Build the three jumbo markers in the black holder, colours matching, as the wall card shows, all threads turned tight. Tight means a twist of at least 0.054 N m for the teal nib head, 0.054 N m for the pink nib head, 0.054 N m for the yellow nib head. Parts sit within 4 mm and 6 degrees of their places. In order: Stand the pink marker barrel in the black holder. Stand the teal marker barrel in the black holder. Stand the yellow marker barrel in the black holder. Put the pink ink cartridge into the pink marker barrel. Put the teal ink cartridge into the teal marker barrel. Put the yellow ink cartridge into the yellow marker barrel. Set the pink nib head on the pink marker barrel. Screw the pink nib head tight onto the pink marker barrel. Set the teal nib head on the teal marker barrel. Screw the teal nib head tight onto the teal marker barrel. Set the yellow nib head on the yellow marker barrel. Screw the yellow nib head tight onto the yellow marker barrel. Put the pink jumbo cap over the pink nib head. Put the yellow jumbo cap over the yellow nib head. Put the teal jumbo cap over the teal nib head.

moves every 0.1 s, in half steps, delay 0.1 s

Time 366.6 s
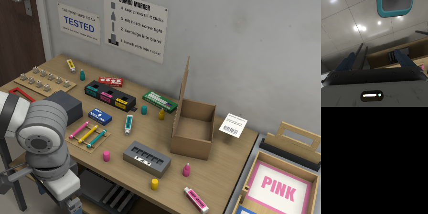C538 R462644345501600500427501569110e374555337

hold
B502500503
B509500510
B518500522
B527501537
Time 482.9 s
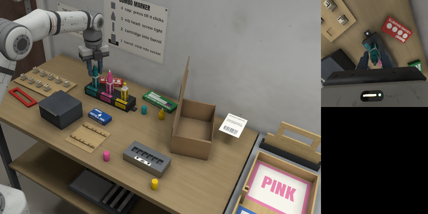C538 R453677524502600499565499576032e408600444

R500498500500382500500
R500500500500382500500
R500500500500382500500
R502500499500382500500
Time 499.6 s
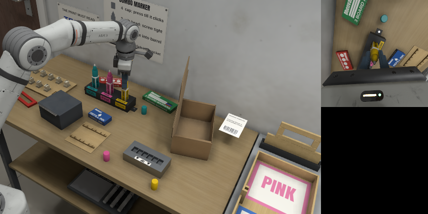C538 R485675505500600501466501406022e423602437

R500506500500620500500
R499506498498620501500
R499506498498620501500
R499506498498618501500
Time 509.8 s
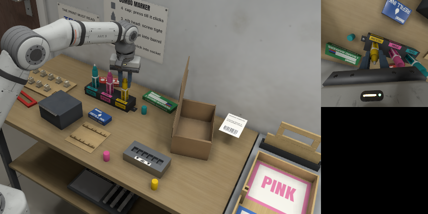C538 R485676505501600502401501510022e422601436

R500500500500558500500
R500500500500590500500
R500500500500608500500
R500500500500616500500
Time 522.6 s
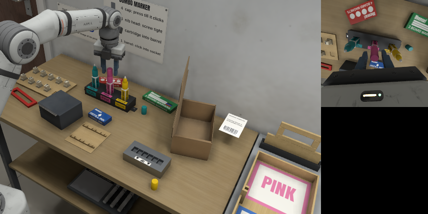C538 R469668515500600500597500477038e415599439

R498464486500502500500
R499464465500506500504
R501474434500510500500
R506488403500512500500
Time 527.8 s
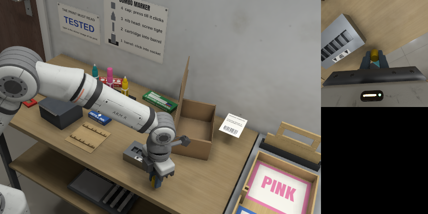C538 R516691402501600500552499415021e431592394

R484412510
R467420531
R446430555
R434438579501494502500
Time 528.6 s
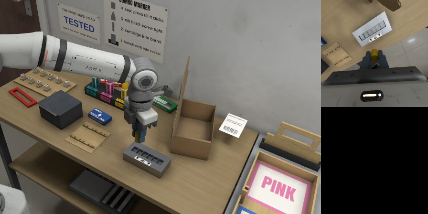C538 R498662426501600499561499420021e410583399

R454466617501468502500
R459472622502466501500
R464476625502464501500
R469478628502464499500
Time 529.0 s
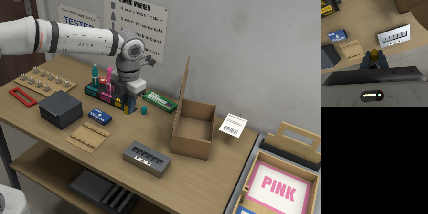C538 R489656451501600500577499437021e409584406

R474484629500464500500
R480490629500466500500
R486494630502468501500
R494502628502470501500
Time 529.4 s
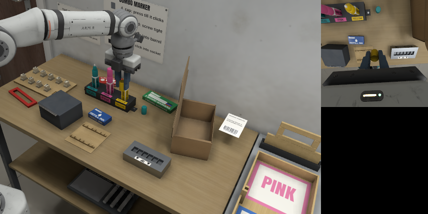C538 R484652481501600500592499460021e414589419

R499510624502474499500
R505520606500480500500
R507528581500486500500
R508532546502492499500
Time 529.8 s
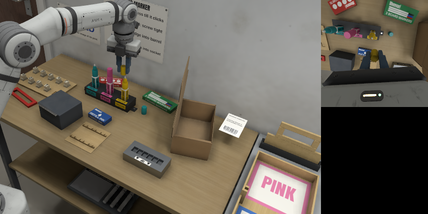C538 R484656503500600499597499475021e421600435

R505528517
R502514501
R500506500
hold
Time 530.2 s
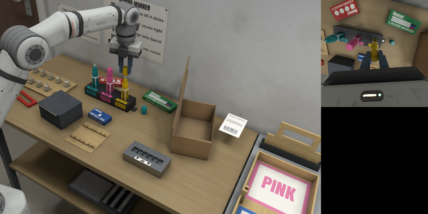C538 R485660505501600500597499476021e422601436

hold
R499502498
R499508498
R500518500
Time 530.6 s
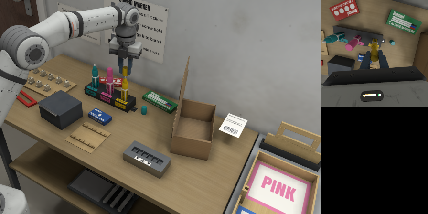C538 R485661505501600500597499476021e422601436

R502526499
R500530500
R500528500
R500524500
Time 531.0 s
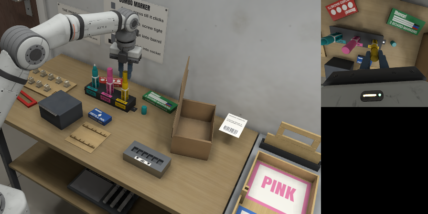C538 R485666505501600500597499476021e422601436

R500522500
R500520500
R500522500
R500526500
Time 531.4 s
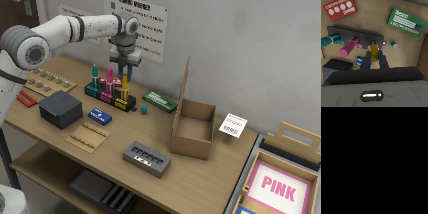C538 R485668505501600501597499476021e422601436

R500528500
hold
hold
R500518500
R500508500
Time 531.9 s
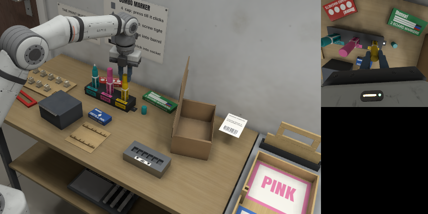C538 R485669505501600501597499476021e422601436

R500502500
R500496500
hold
hold
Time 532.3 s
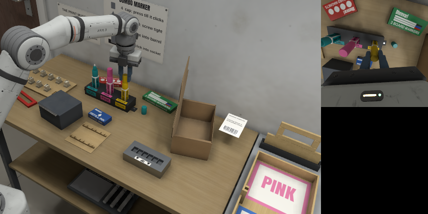C538 R485669505501600500597499476021e422601436

R500494500500500500517
hold
hold
hold
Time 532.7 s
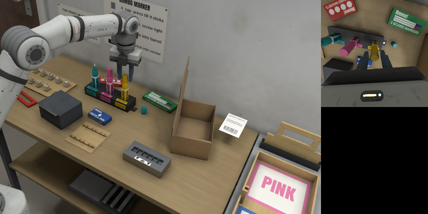C538 R485668505501600500597499476038e422601436

hold
hold
R499490498
R501476498500498500500
R505456497500496500500
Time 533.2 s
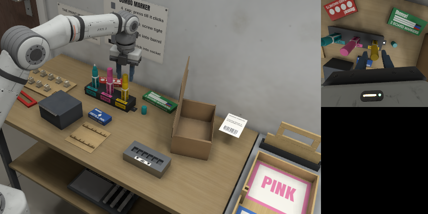C538 R485666505501600500597499476038e422601436

R513450495500492500500
R531468486500484500500
R549500475500478500504
R562542467500468500500
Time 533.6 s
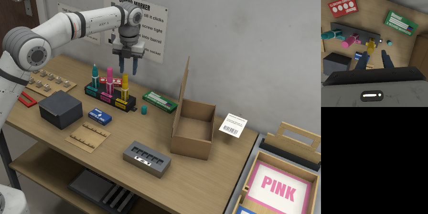C538 R491660502501600500599499486038e425603436

R566572466500460500500
R558592470500454500500
R550600477500456500500
R533590483500466500500
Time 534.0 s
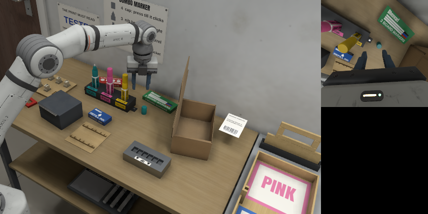C538 R503677496500600500599500516042e433608435

R522578488500476500500
R509556494500486500500
R503534497
R500516500
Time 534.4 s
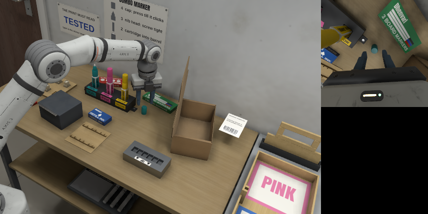C538 R506689494500600500596500528042e436611436

R500506500499500498500
hold
hold
R500508500
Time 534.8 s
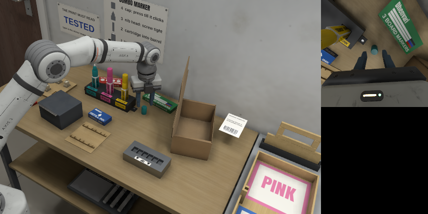C538 R506690494501600500596499528042e435610436

R500520500
R500532500
R500536500
R500530500
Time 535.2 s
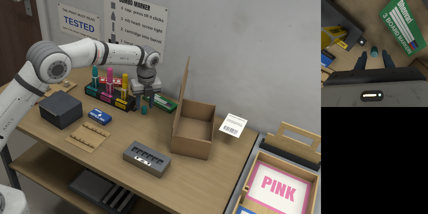C538 R506696494501600500596499528042e436612437

R500522500
hold
R500504500
hold
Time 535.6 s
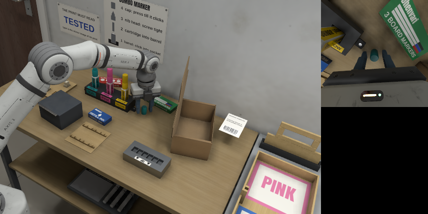C538 R506699494501600500596499528042e437613437

R500500500500500500460
R500500500500500500460
R499500498500500500460
R499500498500500500460
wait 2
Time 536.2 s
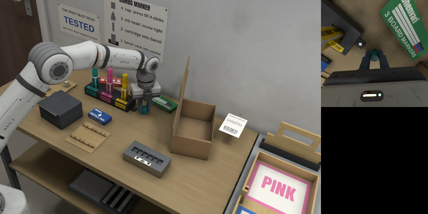C538 R506699494501600500596499528021e437612437

hold
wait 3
R500484500
R500470500
R490452494
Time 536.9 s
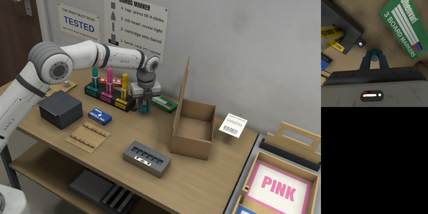C538 R506695494501600500596499528021e436612437

R474444488500498500500
R442436482500494500500
R412436479501490502500
R390436491501488502500
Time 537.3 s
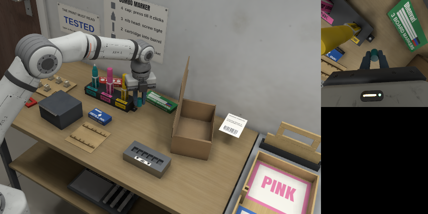C538 R495684491501600500595499531021e427601431

R384434505500486500500
R385434526498486501500
R389432541499486502500
R398434562499484502500
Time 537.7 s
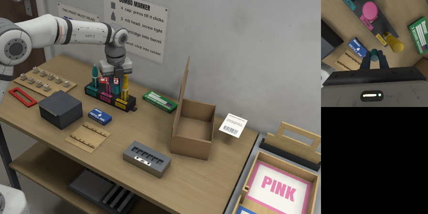C538 R472670496501600500591499540021e412591427

R409434577501484502500
R424442590500486500500
R442452594500490500500
R461472589501492502500
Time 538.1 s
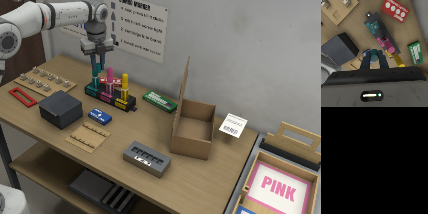C538 R455657515501600500587499550021e407593434

R478490574501494502500
R491510546
R497520519502498499500
R499516502
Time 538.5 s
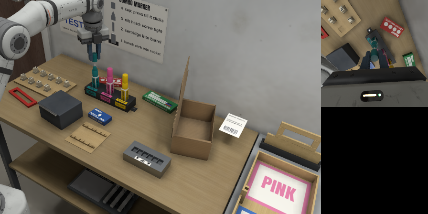C538 R453659524500600500585500552021e408599442

hold
hold
hold
R502504499
R502508499
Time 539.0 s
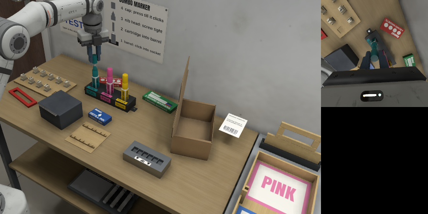C538 R453660524501600500585499552021e408598442

R500518500
R500526500
R500530500
R500528500
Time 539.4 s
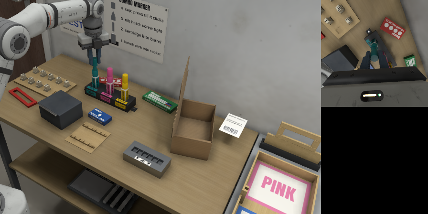C538 R453666524501600500585499552021e408599442

R500524500
R499524498
R500520500
R500520500
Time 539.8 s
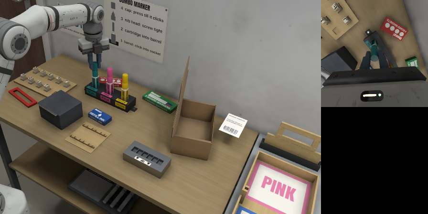C538 R453668524501600501585499552021e408599442

R500524500
R500526500
R502526499
hold
hold
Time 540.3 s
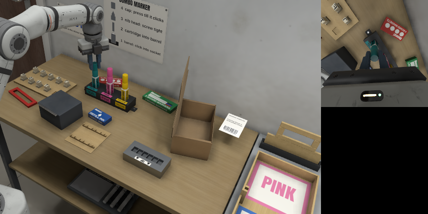C538 R453669523501600501585499552021e408599442

R501516502
R501508502
R501502502
R502496499
hold
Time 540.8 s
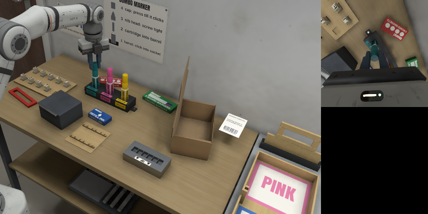C538 R453669524500600500585499552021e408599442

hold
R500496500
hold
R500496500500500500517
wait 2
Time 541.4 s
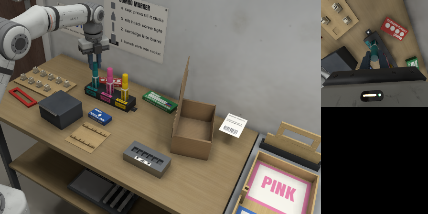C538 R453669524500600500585500552021e408599443

hold
hold
hold
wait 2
R500488500
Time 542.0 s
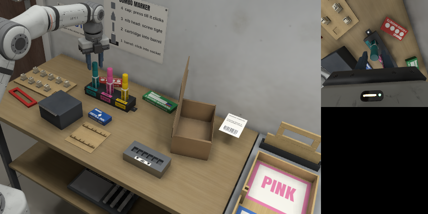C538 R453668524500600500585500552038e408599442

R499472498500500500532
R499446496
R496424491
R487410474
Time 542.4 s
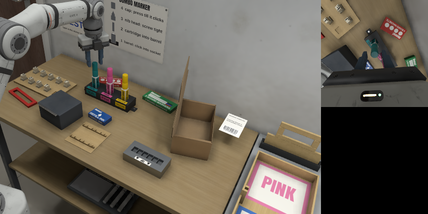C538 R453661523500600500585500552048e407598441

R478408456
R470424442
R469446438
R474468449
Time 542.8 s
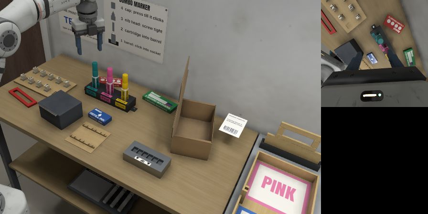C538 R447643513500600501585499552070e402590431

R483482465
R492494486
hold
R500500500
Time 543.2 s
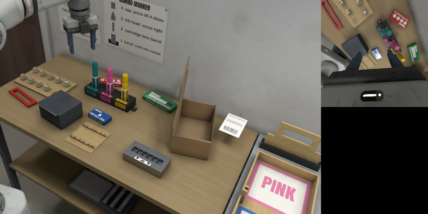C538 R445640508500600501585499552070e400588427

hold
hold
hold
hold
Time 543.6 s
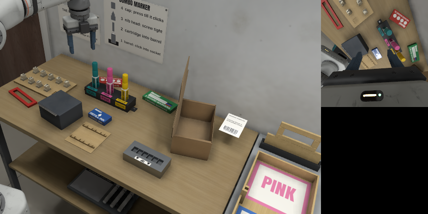C538 R445640508500600500585500552070e400588427

hold
hold
hold
hold
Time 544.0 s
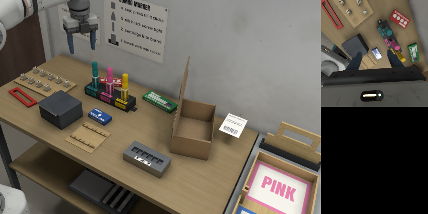C538 R445641508500600500585500552070e400588427

done
